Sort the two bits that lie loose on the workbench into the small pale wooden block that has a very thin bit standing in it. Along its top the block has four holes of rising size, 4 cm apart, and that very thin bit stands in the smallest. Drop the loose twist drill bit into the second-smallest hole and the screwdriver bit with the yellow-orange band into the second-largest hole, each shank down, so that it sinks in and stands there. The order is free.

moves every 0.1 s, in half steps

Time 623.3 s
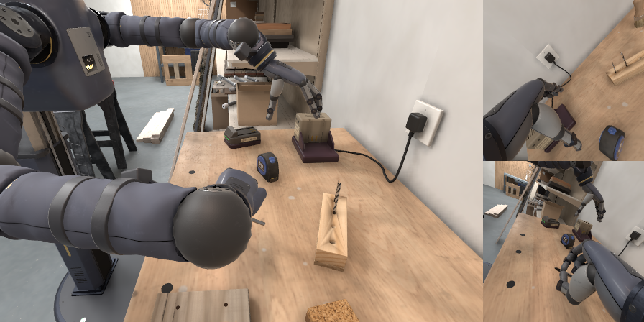C529 R496579337482586547543463583000t517538606i519552608m506545565r490542558l478542552e422548313 L535559403514599497404514524096t515512623i521394624m504394625r487393622l472396602e465517482

R552460498537538524500i503484488m500500499r500501499l500500499
R552460498537538524500
R552462498537538524500
R552462498537538524500
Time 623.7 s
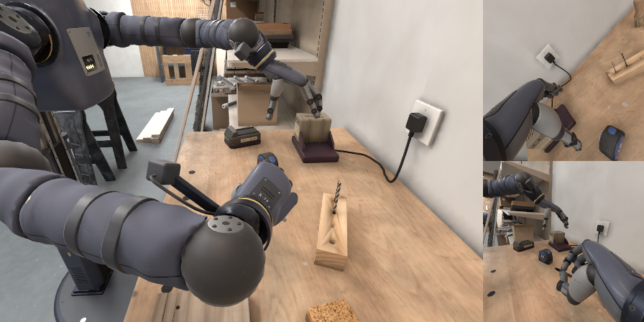C529 R507569337486565574570454554000t517538606i519552609m507545564r490543557l478542551e428549317 L535559403514599497404514524096t515512623i521394624m504394625r487393622l472396602e465517482

R555470496537538524500
R560484489537540524500
R564494487537540524500e510512514
R563496484537538524500e509512515
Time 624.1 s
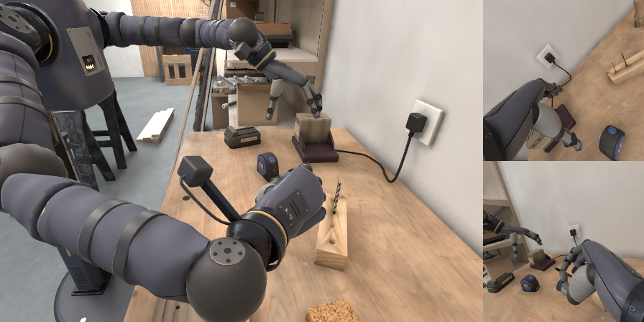C529 R521564336500540592590459518000t517538606i519552609m507545564r490543557l478542551e430552320 L535559403514599497404514524096t515512623i521394624m504394625r487393622l472396602e465517482

R564496487537538524500e506516513
R564496487537540524500e500520512
R561498490539540525500e492524512
R562498493537540524500e491524511
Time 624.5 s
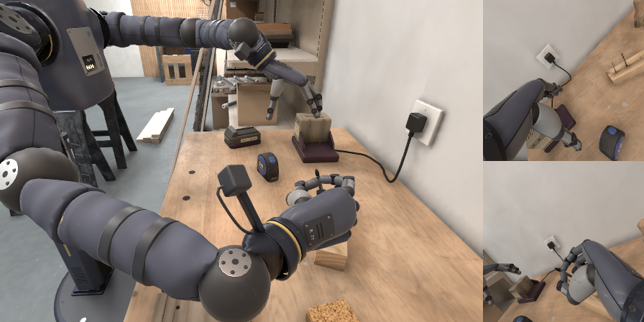C529 R536562333522514596596477481000t517538606i519552609m507545564r490543557l478542551e431555324 L535559403514599497404514524096t515512623i521394624m504394625r487393622l472396602e465517482

R555504507533536522500
R541512529527530518500
R525516538520522513500
R513512532513514509500
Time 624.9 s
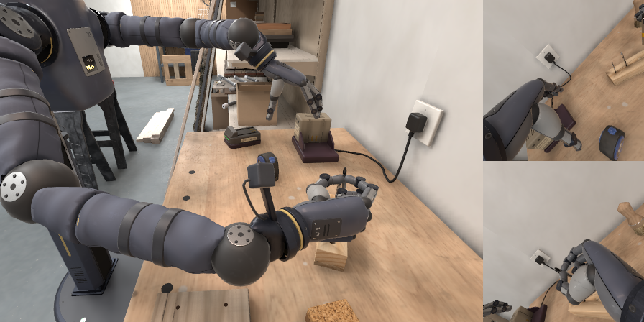C529 R546563337542499591591497458000t517538606i519552609m507545564r490543557l478542551e428562326 L535559403514599497404514524096t515512623i521394624m504394625r487393622l472396602e465517482

R505506518507508504500
R502502508
hold
hold
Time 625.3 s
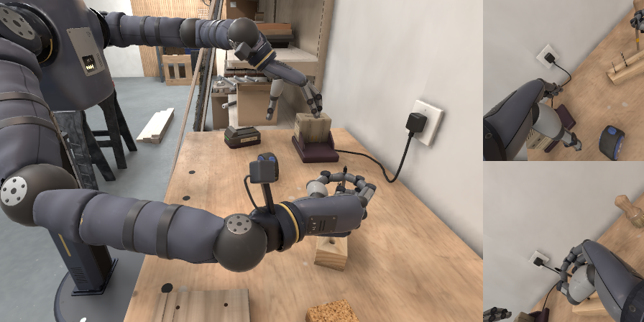C529 R547564339545497589589500455000t517538606i519552609m507545564r490543557l478542551e426563327 L535559403514599497404514524096t515512623i521394624m504394625r487393622l472396602e465517482

R499506502499500502500
R499512502499500504500
R501520503501500506500t503514493i504484487m500500499r500500499
R501526503502500508500
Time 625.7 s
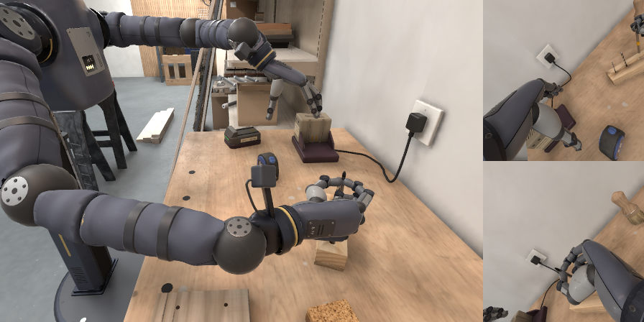C529 R547567340545498589589503455000t517538606i519552609m507545563r490543556l478542551e426564327 L535559403514599497404514524096t515512623i521394624m504394625r487393622l472396602e465517482

R501522503
R499512502502500504500
R499504502501500503500
hold
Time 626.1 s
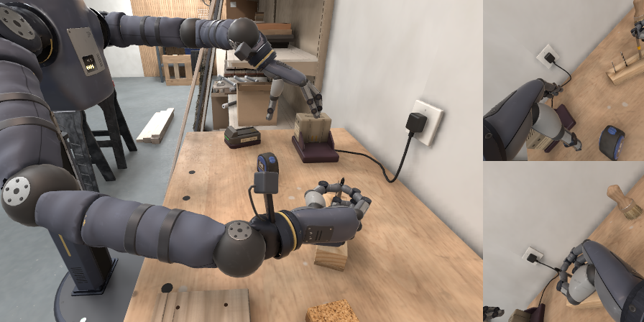C529 R547570340545499589589506455000t517538606i519552609m507545563r490543556l478542551e426564327 L535559403514599497404514524096t515512623i521394624m504394625r487393622l472396602e465517482

hold
hold
R502500501
R504502501
R503504502
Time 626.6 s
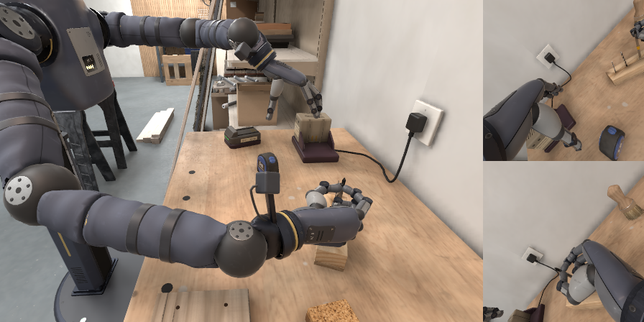C529 R548570340545499589589506455000t517538606i519552609m507545563r490543556l478542551e427564327 L535559403514599497404514524096t515512623i521394624m504394625r487393622l472396602e465517482

R502508501
R500510500
R500510500
R500510500
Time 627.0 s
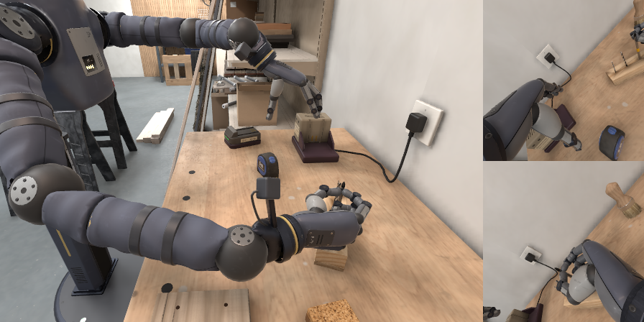C529 R548573340545499589589506455000t517538606i519552609m507545563r490543556l478542551e428564329 L535559403514599497404514524096t515512623i521394624m504394625r487393622l472396602e465517482

R500510500
R500510500
R499510502i504484486
R499508502
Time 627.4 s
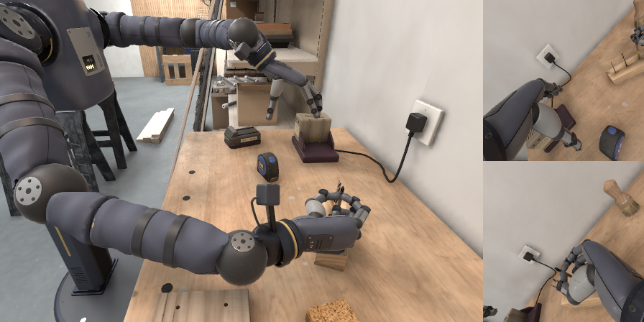C529 R548575340545499589589506455000t517538606i519552609m507545563r490543556l478542551e428565330 L535559403514599497404514524096t515512623i521394624m504394625r487393622l472396602e465517482

hold
hold
hold
Rt502507497i502491493
Rt499500500i500499500
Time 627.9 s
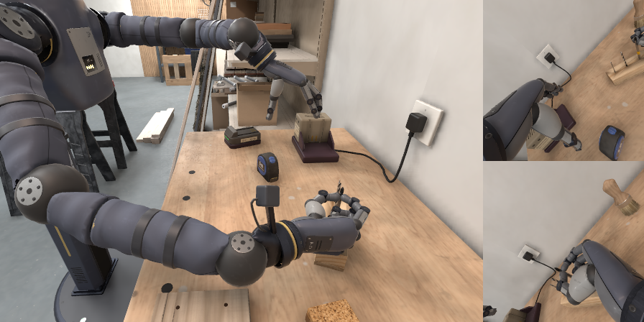C529 R548575340545499589589506455000t517537606i519552609m507545563r490543556l478542551e428565330 L535559403514599497404514524096t515512623i521394624m504394625r487393622l472396602e465517482

R498500499t500498500i500501500
Rt500497500i500503500
R500500500t500496501i499505500
Rt500492501i499511499m500499503r500499502l500500501
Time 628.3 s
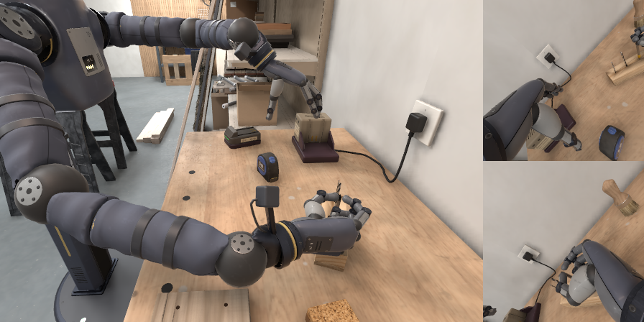C529 R548575340545499589589506455002t517534607i519556609m507545563r490543556l478542551e428565330 L535559403514599497404514524096t515512623i521394624m504394625r487393622l472396602e465517482

Rt499486500i498517499m500499506r500500504l500500503
Rt499485501i498518499r500499504l500499503
Rt499490500m500500506r500497504l501498505
Rm500500506r500498504l501499503
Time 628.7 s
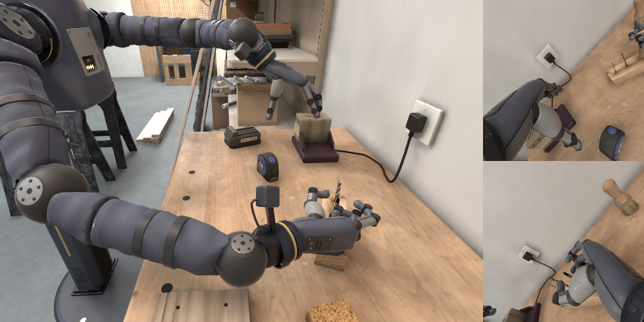C529 R548575340545499589589506455026t516519608i516575608m507544570r490540561l478540556e428565330 L535559403514599497404514524096t515512623i521394624m504394625r487393622l472396602e465517482

Rt500498499r500498504
Rr500500502l500500502
Rr500500502
Rr500500502
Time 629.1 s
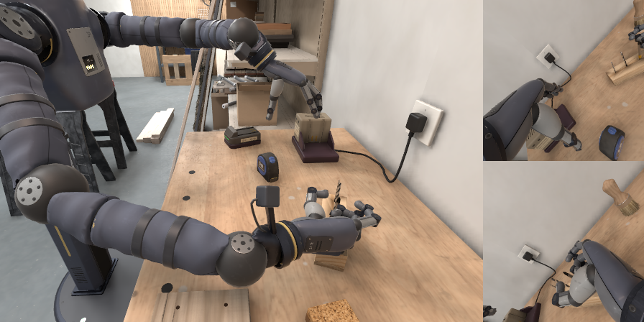C529 R548575340545499589589506455027t516518607i516576608m507544574r490540565l478540558e428565330 L535559403514599497404514524096t515512623i521394624m504394625r487393622l472396602e465517482

Rr500500502l501500501
Rl501500501
R498494496
R493486488l500499501
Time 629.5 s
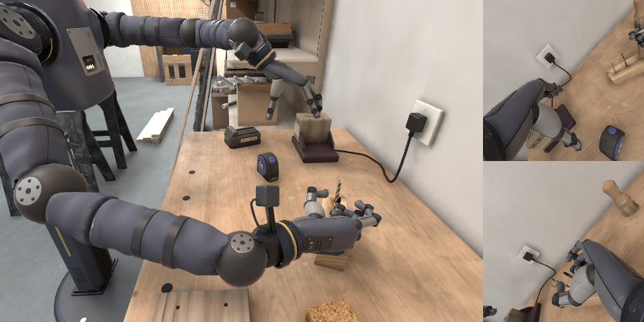C529 R547574340545499589589506455027t516518607i516576608m507544574r490540566l479540559e428565330 L535559403514599497404514524096t515512623i521394624m504394625r487393622l472396602e465517482

R486472474
R479456460
R472446448e474470456
R470444444e474466456
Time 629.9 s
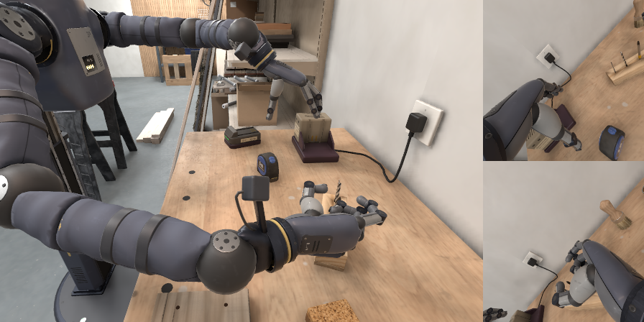C529 R542565330546499589589506455027t516518607i516576608m507544574r490540566l478539560e424561323 L535559403514599497404514524096t515512623i521394624m504394625r487393622l472396602e465517482

R471444445e476466463
R471444445e480470468
R476452453e485480479
R485468469
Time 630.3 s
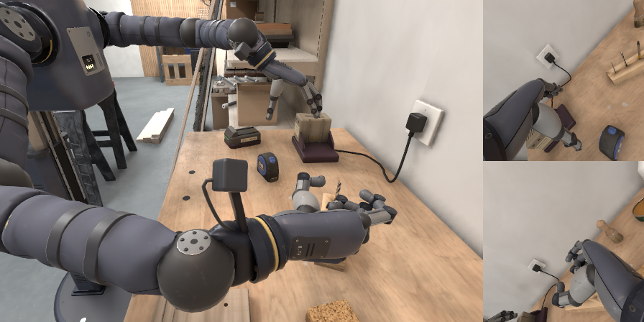C529 R537554319546499589589506455027t516518607i516576608m507544574r490540566l478539560e419555316 L535559403514599497404514524096t515512623i521394624m504394625r487393622l472396602e465517482

R492484483
R496494495
hold
hold
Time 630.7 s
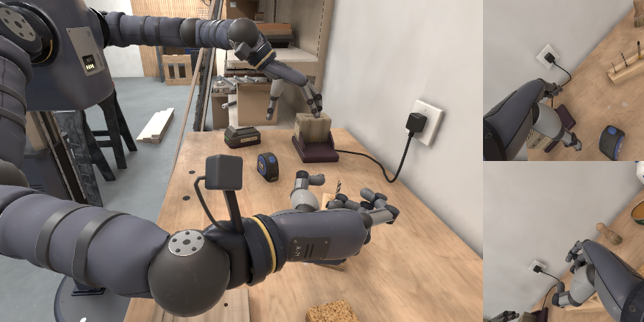C529 R536553318545499589589506455027t516518607i516576608m507544574r490540566l478539560e418554315 L535559403514599497404514524096t515512623i521394624m504394625r487393622l472396602e465517482

hold
hold
hold
hold
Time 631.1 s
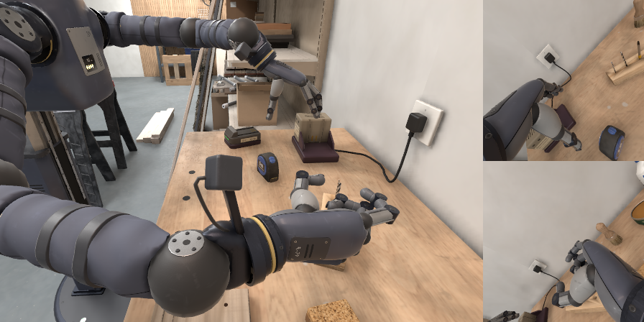C529 R536553318545499589589506455027t516518607i516576608m507544574r490540566l478539560e418554315 L535559403514599497404514524096t515512623i521394624m504394625r487393622l472396602e465517482

hold
R500498500
hold
hold
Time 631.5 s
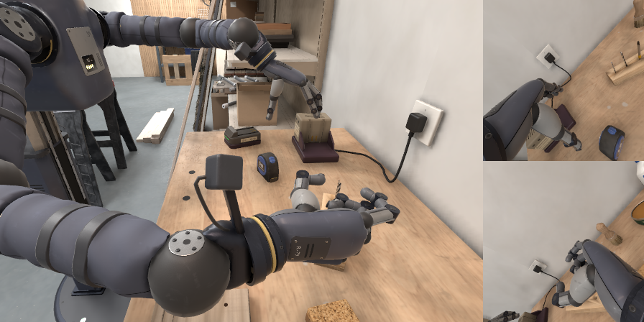C529 R536553318545499589589506455027t516518607i516576608m507544574r490540566l478539560e418554315 L535559403514599497404514524096t515512623i521394624m504394625r487393622l472396602e465517482

hold
hold
hold
hold
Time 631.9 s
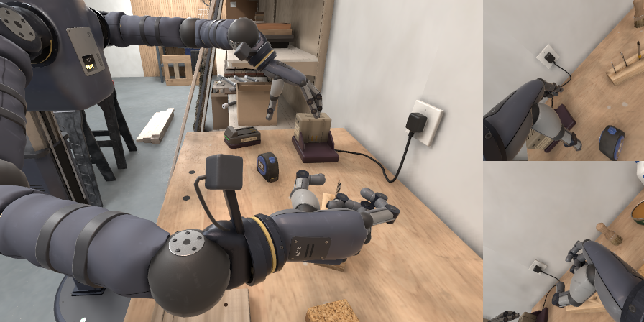C529 R536553318545499589589506455027t516518607i516576608m507544574r490540566l478539560e418554315 L535559403514599497404514524096t515512623i521394624m504394625r487393622l472396602e465517482

done
